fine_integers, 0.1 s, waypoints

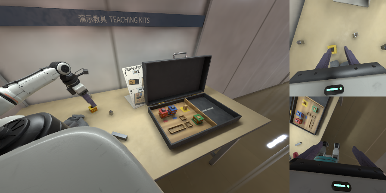R 426 -111 1235, 0 0 -100, 0 -100 0, 128. L 188 668 887, 25 3 -97, 17 -99 1, 56. Base. Head 49 36. Camera 128 66 1293, 54 61 -58, 75 -66 0
42592,-11060,123471,-31397,-13,-15,12800,18814,66811,88727,-30939,-2684,-3975,5571,0,0,0,8517,6197

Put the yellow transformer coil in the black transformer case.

42601,-11080,123442,-31400,-4,-17,12800,17451,69909,86856,-30920,-1942,-3972,5571,-37,0,0,8447,6169
